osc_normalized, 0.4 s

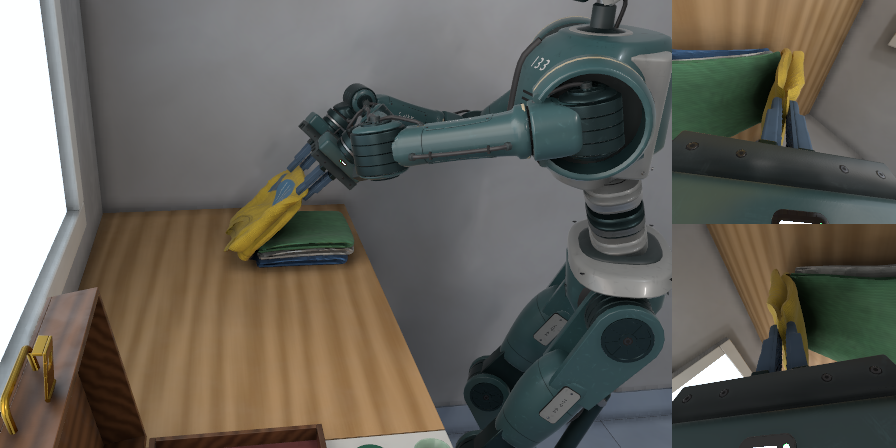R 604 -168 167, 59 38 -71, -66 -26 -70, 7. L 548 -40 168, 69 11 -71, 67 27 69, 7. Base. Camera 174 1344 716, 20 -90 -40, -97 -23 2

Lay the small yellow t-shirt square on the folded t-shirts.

[-0.115, -0.052, -0.128, 0.029, -0.050, -0.002, 0.90, -0.116, -0.050, -0.132, 0.019, -0.058, 0.011, 0.90, 0.000, 0.000, 0.000]
